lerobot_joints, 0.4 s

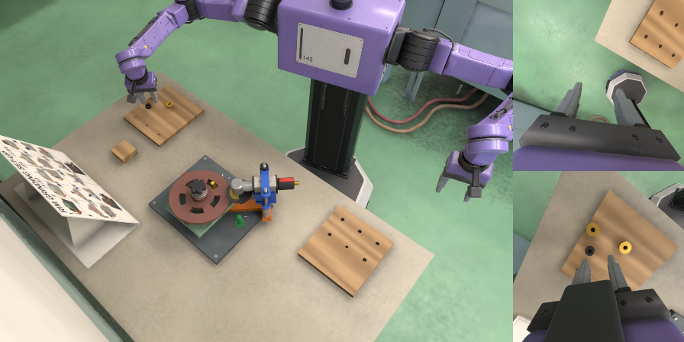R joints 142 105 39 103 26 130 -74, 350 -561 898, -18 -9 -98, -48 88 1, 34. L joints 117 93 77 113 -39 -130 -112, 400 450 1022, 0 0 -100, 1 -100 0, 59. Torso joints 737. Base. Camera 1121 276 1965, -50 -28 -82, -43 90 -4
{"right_j1.pos": 142.0, "right_j2.pos": 105.5, "right_j3.pos": 39.3, "right_j4.pos": 102.9, "right_j5.pos": 26.5, "right_j6.pos": 130.1, "right_j7.pos": -73.6, "right_grip.pos": 36, "left_j1.pos": 117.0, "left_j2.pos": 92.9, "left_j3.pos": 76.7, "left_j4.pos": 112.7, "left_j5.pos": -39.0, "left_j6.pos": -129.6, "left_j7.pos": -112.2, "left_grip.pos": 63, "t1.pos": 736.6, "forward.pos": 0.0, "left.pos": 0.0, "turn_left.pos": 0.0}

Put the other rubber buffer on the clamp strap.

{"right_j1.pos": 141.2, "right_j2.pos": 107.0, "right_j3.pos": 38.9, "right_j4.pos": 99.3, "right_j5.pos": 25.9, "right_j6.pos": 126.4, "right_j7.pos": -75.7, "right_grip.pos": 36, "left_j1.pos": 117.0, "left_j2.pos": 92.9, "left_j3.pos": 76.7, "left_j4.pos": 112.8, "left_j5.pos": -39.1, "left_j6.pos": -129.6, "left_j7.pos": -112.2, "left_grip.pos": 63, "t1.pos": 736.6, "forward.pos": 0.0, "left.pos": 0.1, "turn_left.pos": 0.0}
